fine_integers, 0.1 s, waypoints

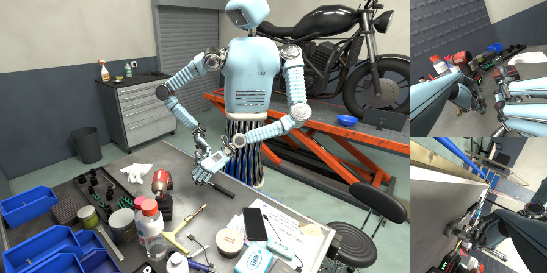R 255 -274 86, 69 -66 -28, 67 74 -8, 7, tips 16 75 126, 25 98 127, 6 99 127, -11 100 122, -27 94 106. L 343 -253 74, -21 -15 -97, -57 82 0, 14, tips 16 -75 127, 25 -104 127, 6 -107 127, -11 -99 123, -28 -101 106. Camera 1131 -254 702, -89 2 -46, 2 100 -1
25538,-27356,8602,6309,17879,-5872,681,1628,7500,12647,2514,9765,12738,625,9898,12728,-1125,9980,12216,-2654,9405,10581,34262,-25292,7407,8689,-27556,1159,1439,1626,-7479,12686,2495,-10394,12730,604,-10742,12713,-1131,-9904,12265,-2785,-10104,10594

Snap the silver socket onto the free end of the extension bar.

25149,-27350,8377,6283,17894,-5752,0,1887,9814,11568,2218,8202,12227,562,8810,12234,-1073,9623,12133,-2750,9477,10622,34224,-25320,7424,8515,-27632,1053,0,1936,-9911,11611,2247,-8708,12231,592,-9309,12317,-1133,-9892,12265,-2778,-10089,10591
